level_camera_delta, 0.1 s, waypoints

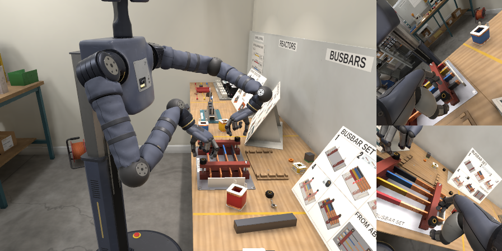R 55 502 988, 0 100 0, 98 0 -18, 53, tips 15 14 124, 24 80 125, 6 82 125, -10 41 59, -22 40 54. L 230 501 1210, 0 100 0, 100 0 -8, 52, tips 15 -14 124, 24 -80 125, 6 -80 125, -10 -40 60, -21 -39 54. Base. Camera 1464, 0 36 93, 100 1 0

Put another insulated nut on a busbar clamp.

R531479484500500500506t500497500i500502500m500501501r500501505l501498503 L505479505496477501505t500503500i500497500m500497500r500499504l500500502 B500500499
